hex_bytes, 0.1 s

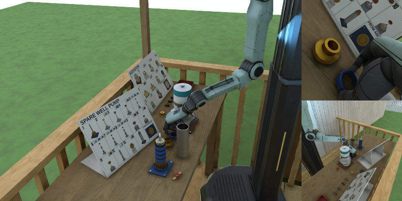R 87 968 1309, 2 99 10, -98 0 18, 29, tips 20 22 149, 20 89 150, 8 52 84, -13 48 75. Base. Camera 994, -2 50 87, 100 4 0

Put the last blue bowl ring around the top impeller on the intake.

7FE808742800800800E058008008008008008008008027F08008077E9800800800
